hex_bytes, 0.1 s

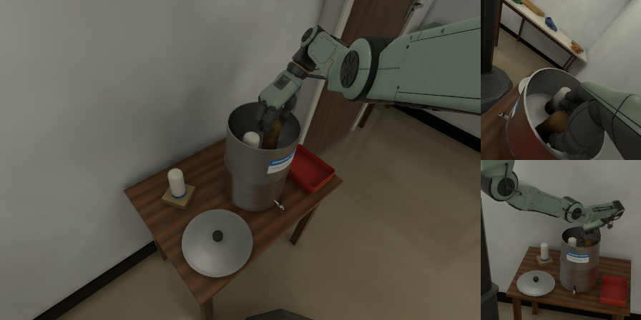R 143 521 622, 0 100 0, -81 0 -58, 41, tips 19 25 149, 31 86 150, 7 85 150, -13 52 67. Base. Camera 1434, 5 74 67, 100 -7 0

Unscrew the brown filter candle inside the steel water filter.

80080080080080181EA29800800800800800800800800800800800800800800800
